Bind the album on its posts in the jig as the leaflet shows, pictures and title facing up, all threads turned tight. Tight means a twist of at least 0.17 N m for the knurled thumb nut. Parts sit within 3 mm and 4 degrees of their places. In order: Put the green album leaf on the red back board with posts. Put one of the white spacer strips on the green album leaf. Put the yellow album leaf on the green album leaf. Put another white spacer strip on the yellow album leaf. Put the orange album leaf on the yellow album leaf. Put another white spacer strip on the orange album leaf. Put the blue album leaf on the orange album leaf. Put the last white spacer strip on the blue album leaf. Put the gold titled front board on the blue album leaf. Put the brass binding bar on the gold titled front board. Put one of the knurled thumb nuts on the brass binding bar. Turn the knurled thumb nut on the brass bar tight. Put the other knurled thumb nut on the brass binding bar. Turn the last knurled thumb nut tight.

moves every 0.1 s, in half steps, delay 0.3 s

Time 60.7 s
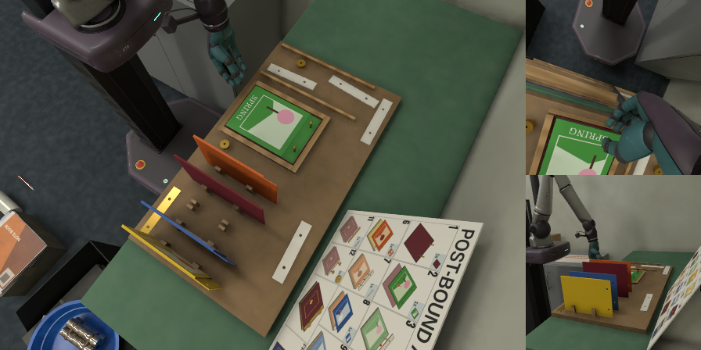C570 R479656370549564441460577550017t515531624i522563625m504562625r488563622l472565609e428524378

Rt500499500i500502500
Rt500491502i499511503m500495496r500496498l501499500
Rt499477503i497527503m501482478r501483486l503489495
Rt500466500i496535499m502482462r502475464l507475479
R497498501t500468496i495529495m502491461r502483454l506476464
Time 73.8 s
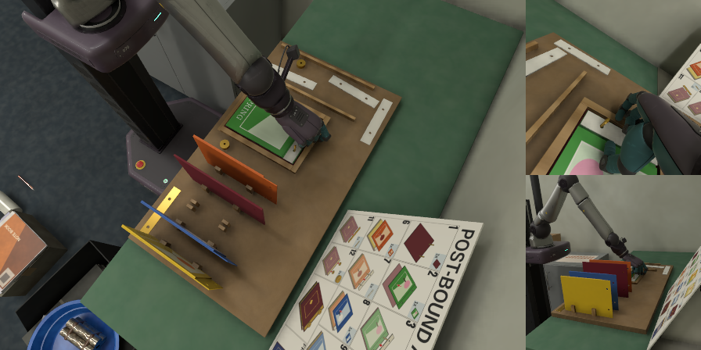C570 R524670338508599513584500446021t516522607i517573607m506544571r490541561l478540555e447546357

R499426502r500500502
R499440502l500501501
R497464501r500499501
Rr500499501
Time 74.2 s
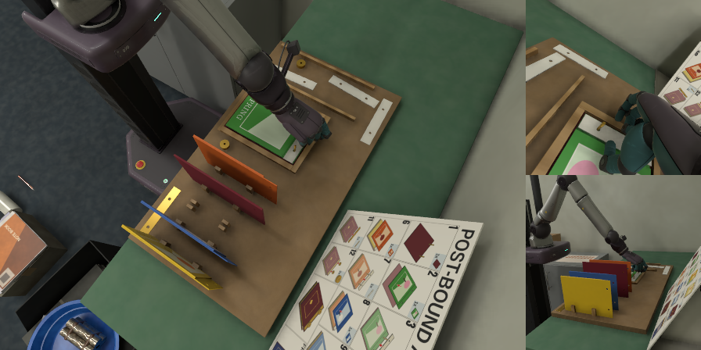C570 R524665338508599513584500446020t517522606i517572607m506544574r490541563l479538558e446543359

Rl500500501
Rr500500501
hold
Rt500499501i500501502m500500501
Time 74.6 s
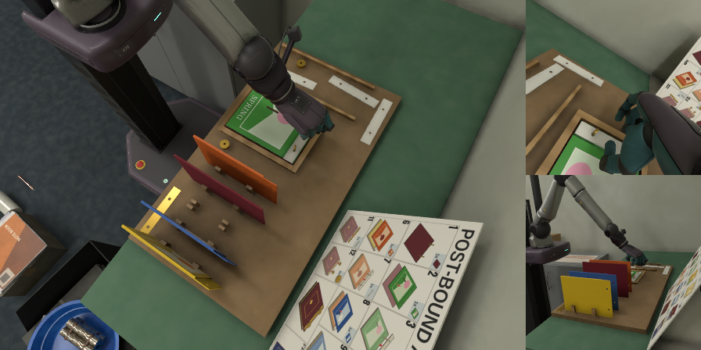C570 R524657338508599513584500446020t517523606i517572607m506544574r490541565l479539559e443538363

Rt501495509i499508511m499501512r499500503l500500501
Rt501483517i501521517m498512533r499501525l501497513
Rt501472515i502525513m498539546r496527551l499509537
Rt501472507i504520505m499559536r497556549l494542546
Rt499484501i504509501m500542517r498556527l492562528
Rt497493499i503506499m500523501r501535505l495550505
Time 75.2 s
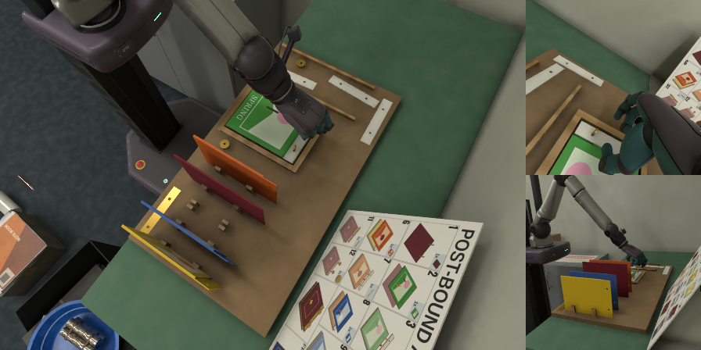C570 R524657338508599513584500446033t518516616i516583620m505545590r490539574l479537564e443538363

Rm500510499r501518498l499526493
Rl500510495
R497480501496502495500t499511501i500488501m500488500r500491499l500490504
R496448503487506491500t500515501m500488500r500489500l500491504
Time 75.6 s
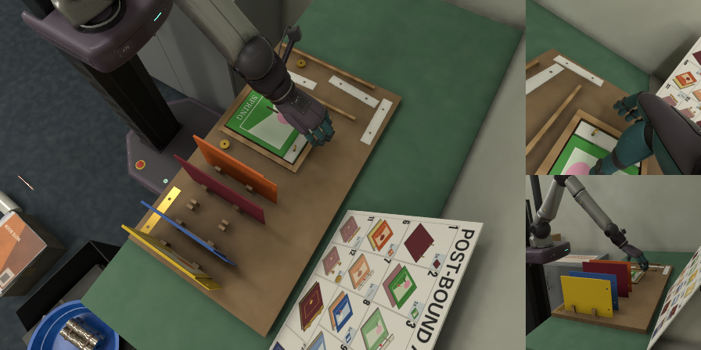C570 R524657338508599513584500446096t517489623i521604625m504599626r487597623l472594607e443538363

R495408504477512483500t500514501i500489500m500489500r500489500l500492504
R493376505470516479500t500511500i500491499m500488500r500489500l500489502
R484366500470516479500t500512500i500490500m500488500r500489500l500484501
R474374493474516481500t500512500i500489500m500488500r500489500
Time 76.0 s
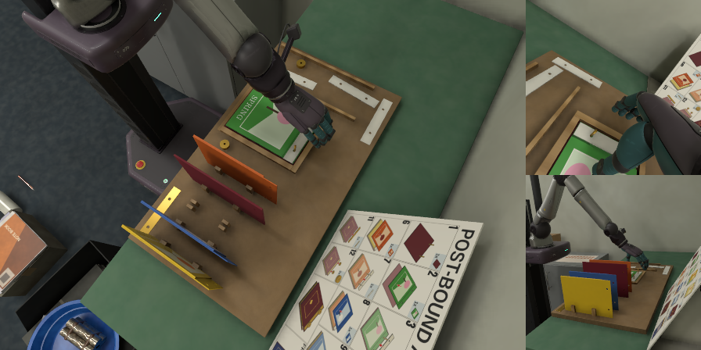C570 R524655338510599511584497445081t515498624i521594626m504595626r488595622l472593608e442536365

R459394480480514487500t500511500i500488500m500488500r500488500l500490500
R441418470485512490500t500509500i500488500m500488500r500488500
R419442456490510493500t500509500i500487500m500488500r500487500l501494500
R400466446495510493500t500509500i500494500m500494500r500494500l500495500
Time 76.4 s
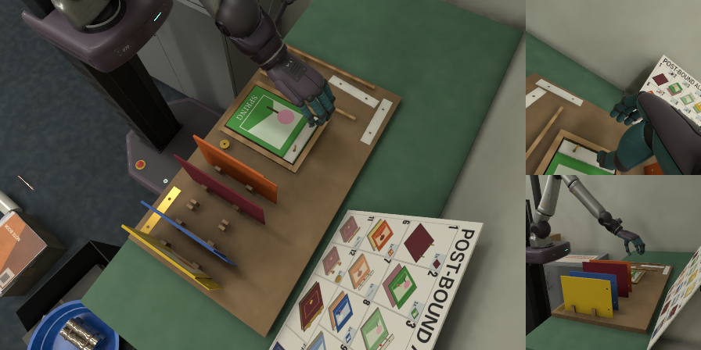C570 R523635338521597494577479440054t515513625i521582626m504581626r488583622l472578609e436526384

R386482437502514488500t500504500i500495500m500496500r500495500l500496500
R381494434510522478500t500504500e425486466
R379500435515528467500t500504499i500496499m500498499e435492469
R372502433524532460500t500502500i500500499m500499500e440494472
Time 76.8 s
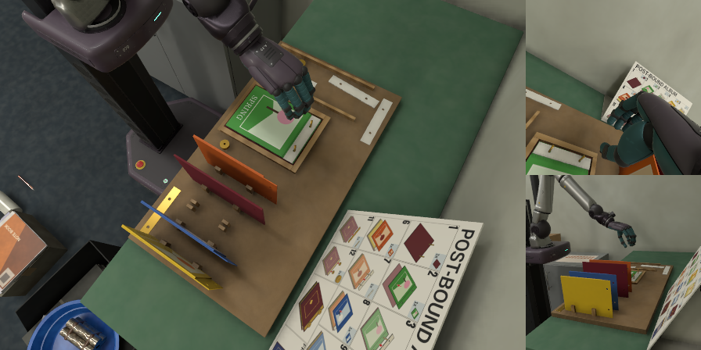C570 R512624331526595485572471437028t515524625i521567626m504567626r488568622l472570609e424521389

R363504429529536459500i500501500
R356504425535538460500
R355506424538540464500
R353506423538542464500
